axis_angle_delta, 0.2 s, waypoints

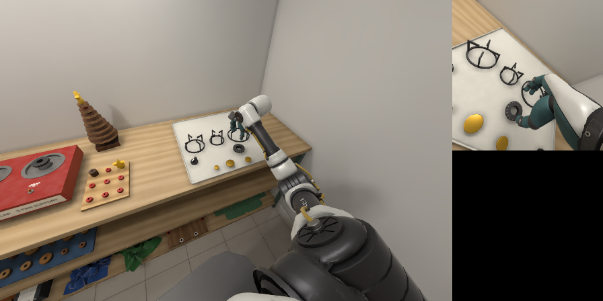R 541 -468 138, 1 0 -100, 98 -18 1, 59, tips 15 10 125, 24 84 125, 7 84 126, -10 40 66, -22 39 59. Base. Head -36 41. Camera 88 -56 612, 57 -43 -70, -58 -81 3

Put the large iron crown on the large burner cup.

position: 0.1 0.0 -0.1; rotation: -0.14 0.82 -0.56 0.2; thumb: 0.0 0.0 0.0; index: 0.0 0.1 0.0; middle: 0.0 0.0 0.0; ring: 0.0 0.0 0.0; little: 0.0 0.0 -0.1
base: -1.0 -0.8 -1.5
